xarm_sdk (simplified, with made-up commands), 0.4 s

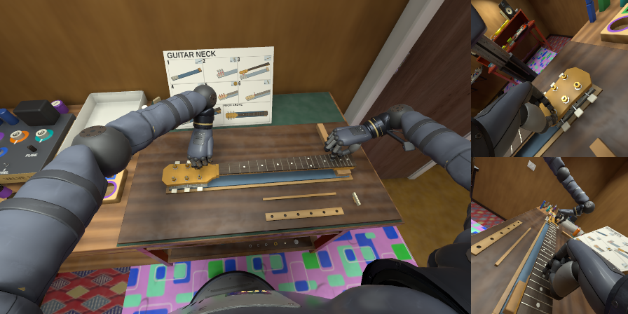R 469 -396 931, -6 34 -94, 9 94 33, 0, tips 21 44 80, 19 40 121, 6 43 75, -10 40 66, -22 39 60. L 522 49 922, 0 -1 -100, 95 -32 1, 1, tips 16 -35 124, 16 -58 124, 7 -45 63, -10 -42 56, -22 -42 50. Base. Head -9 54. Camera 121 -11 1493, 58 -9 -81, -16 -99 0
right.set_servo_cartesian([468.7, -395.8, 931.3, 160.6, -5.2, 176.6])
right.set_gripper_position(0)
right.move_thumb(21.0, 44.2, 80.2)
right.move_index(18.7, 40.0, 120.9)
right.move_middle(5.8, 43.2, 74.5)
right.move_ring(-10.0, 40.2, 66.0)
right.move_little(-22.0, 38.8, 60.1)
left.set_servo_cartesian([521.6, 48.8, 922.1, 179.6, 0.4, 71.1])
left.set_gripper_position(10)
left.move_thumb(16.5, -35.0, 123.8)
left.move_index(16.1, -57.7, 124.5)
left.move_middle(6.9, -44.6, 62.6)
left.move_ring(-9.9, -42.3, 56.0)
left.move_little(-21.8, -41.9, 50.5)
base.move(0.0, 0.0, 0.0)
head.move(-9.0, 54.0)

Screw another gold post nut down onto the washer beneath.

right.set_servo_cartesian([468.5, -396.6, 927.3, 160.7, -5.4, 176.5])
right.set_gripper_position(2)
right.move_thumb(21.0, 44.3, 80.3)
right.move_index(18.6, 38.2, 119.9)
right.move_middle(5.8, 43.1, 74.6)
right.move_ring(-10.0, 40.2, 65.9)
right.move_little(-22.5, 38.3, 60.5)
left.set_servo_cartesian([521.6, 49.1, 921.1, 180.1, -0.2, 55.9])
left.set_gripper_position(14)
left.move_thumb(16.5, -33.9, 123.8)
left.move_index(16.1, -58.8, 124.5)
left.move_middle(6.9, -44.6, 62.4)
left.move_ring(-10.4, -41.8, 56.7)
left.move_little(-21.5, -41.9, 50.3)
